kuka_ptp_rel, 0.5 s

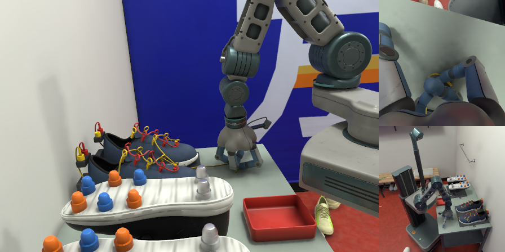R joints 28 -81 34 134 6 16 -58, 386 102 -9, 4 -12 -99, -33 94 -12, 83, tips 0 -126 136, 7 0 131, 0 -23 98, -7 0 131. Torso joints 573. Base. Camera -122 708 433, 72 -60 -34, -66 -75 -7

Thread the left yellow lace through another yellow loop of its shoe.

PTP_REL {A1 -5.78, A2 12.89, A3 -5.27, A4 -11.53, A5 -5.99, A6 22.72, A7 26.13}
GRIP(83.4)
